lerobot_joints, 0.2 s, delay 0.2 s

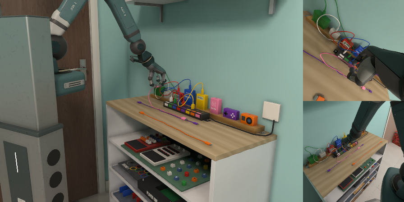R joints 38 25 128 -9 -5, 450 -289 123, -3 -4 -100, 83 -56 0, 2, tips 18 34 107, 18 57 108, 7 45 63. Torso joints 712. Base. Camera -718 -864 376, 86 45 -24, 46 -89 1
{"j1.pos": 38.0, "j2.pos": 24.6, "j3.pos": 127.7, "j4.pos": -9.3, "j5.pos": -5.0, "grip.pos": 2, "thumb_x.pos": 17.9, "thumb_y.pos": 34.0, "thumb_z.pos": 107.0, "index_x.pos": 18.4, "index_y.pos": 57.1, "index_z.pos": 108.2, "middle_x.pos": 6.6, "middle_y.pos": 44.9, "middle_z.pos": 62.7, "t1.pos": 712.2, "forward.pos": 0.0, "left.pos": 0.0, "turn_left.pos": 0.0}

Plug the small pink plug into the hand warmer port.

{"j1.pos": 34.1, "j2.pos": 24.4, "j3.pos": 128.1, "j4.pos": -9.7, "j5.pos": -4.4, "grip.pos": 0, "thumb_x.pos": 18.2, "thumb_y.pos": 41.0, "thumb_z.pos": 104.1, "index_x.pos": 19.8, "index_y.pos": 49.4, "index_z.pos": 103.8, "middle_x.pos": 6.6, "middle_y.pos": 44.9, "middle_z.pos": 62.6, "t1.pos": 712.2, "forward.pos": 0.0, "left.pos": 0.0, "turn_left.pos": -3.7}
